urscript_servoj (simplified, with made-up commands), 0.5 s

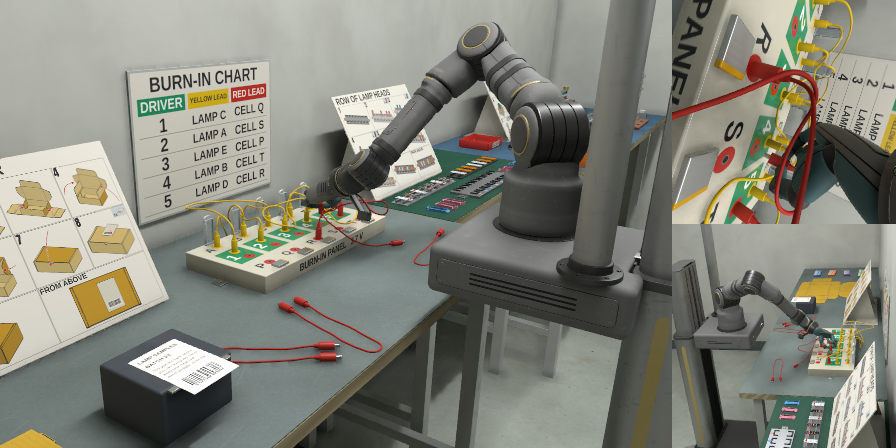R joints 47 59 49 119 24 -57 -118, 554 -78 72, 38 -72 -59, 87 49 -4, 0, tips 14 32 90, 15 51 91, 5 38 52. Torso joints 585. Base. Camera -213 1069 499, 51 -80 -32, -84 -54 2
servoj([0.8241, 1.0352, 0.8571, 2.0730, 0.4183, -0.9903, -2.0633])
rq_move(254)
set_thumb([0.014, 0.032, 0.090])
set_index([0.015, 0.051, 0.091])
set_middle([0.005, 0.038, 0.052])
set_torso([0.585])
set_base([0.000, 0.000, 0.0000])

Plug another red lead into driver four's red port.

servoj([0.8399, 1.0731, 0.8518, 2.0845, 0.3308, -1.0209, -1.9931])
rq_move(255)
set_thumb([0.016, 0.042, 0.084])
set_index([0.017, 0.040, 0.085])
set_middle([0.005, 0.038, 0.053])
